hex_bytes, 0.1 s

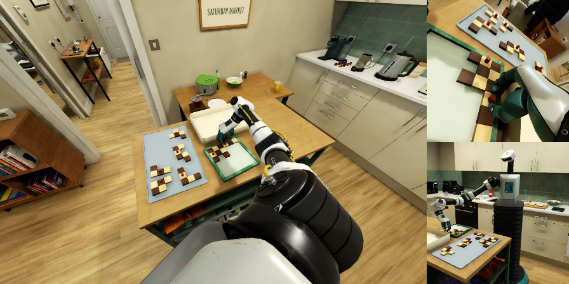R 71 615 580, -1 100 -5, -95 -2 -32, 26, tips 15 27 124, 24 67 126, 7 68 125, -10 41 62, -22 40 56. Base. Head -44 47. Camera 667, 0 73 68, 100 0 0

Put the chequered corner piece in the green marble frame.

80380277B800800800BA58008008008008008008008008008017F581C7F980280F800800800800800
